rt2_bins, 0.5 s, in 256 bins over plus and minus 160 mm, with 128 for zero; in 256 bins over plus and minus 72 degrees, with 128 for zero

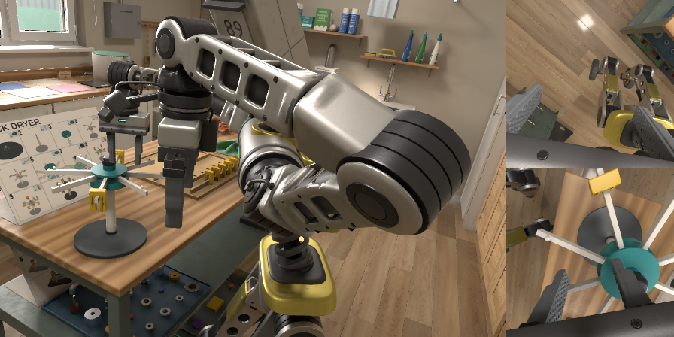R 393 -131 272, 1 0 -100, 100 1 1, 52. L 199 277 387, 0 0 -100, 0 -100 0, 110. Base. Camera 141 748 631, -8 -93 -37, -99 4 11

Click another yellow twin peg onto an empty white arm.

0 91 39 120 128 128 116 134 128 128 128 128 128 128 0 128 128 128
